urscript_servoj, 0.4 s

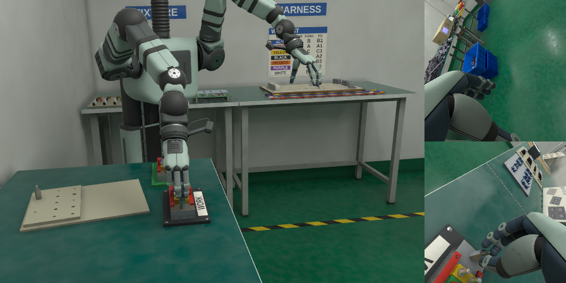R joints 120 15 7 75 27 -7 11, 640 -363 70, 0 0 -100, 80 -60 0, 7, tips 11 28 105, 21 48 106, 5 47 104, -8 34 49. L joints 157 -15 -38 121 -40 -6 -5, 481 290 235, 0 0 -100, -100 0 0, 81, tips 13 10 103, 18 -89 104, 3 -89 105, -11 -90 102. Torso joints 687. Base. Camera 1299 -836 416, -73 63 -27, 66 75 -3
servoj([2.0861, 0.2633, 0.1167, 1.3054, 0.4728, -0.1195, 0.1855]) # right
rq_move(234) # right
set_thumb([0.011, 0.028, 0.105]) # right
set_index([0.021, 0.048, 0.106]) # right
set_middle([0.005, 0.047, 0.104]) # right
set_ring([-0.008, 0.034, 0.049]) # right
servoj([2.7429, -0.2544, -0.6717, 2.1095, -0.6965, -0.1086, -0.0931]) # left
rq_move(0) # left
set_thumb([0.013, 0.010, 0.103]) # left
set_index([0.018, -0.089, 0.104]) # left
set_middle([0.003, -0.089, 0.105]) # left
set_ring([-0.011, -0.090, 0.102]) # left
set_torso([0.687])
set_base([0.000, 0.000, 0.0000])

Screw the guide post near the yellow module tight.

servoj([2.0656, 0.4811, -0.0265, 1.1784, -0.2642, -0.3521, -0.6423]) # right
rq_move(208) # right
set_thumb([0.012, 0.025, 0.105]) # right
set_index([0.020, 0.054, 0.106]) # right
set_middle([0.006, 0.053, 0.105]) # right
set_ring([-0.008, 0.033, 0.054]) # right
servoj([2.7399, -0.2541, -0.6704, 2.1054, -0.6954, -0.1092, -0.0905]) # left
set_base([0.000, 0.000, -0.0002])
